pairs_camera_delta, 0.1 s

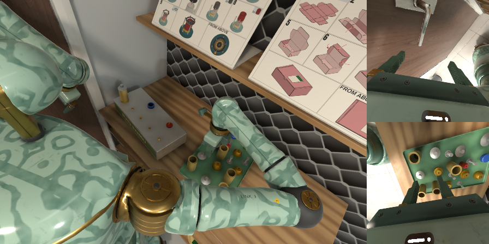R 109 102 717, -8 65 76, 61 -57 55, 47. L -456 -90 672, -68 27 68, 55 81 23, 110. Base. Camera 772, 8 -64 -76

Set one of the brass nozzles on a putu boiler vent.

R: position x=+15 y=+5 z=+11 rotation rx=+2.1 ry=-14.7 rz=-16.9 | L: position x=+0 y=+0 z=+0 | base forward=+0 left=+0 turn_left=+0.0
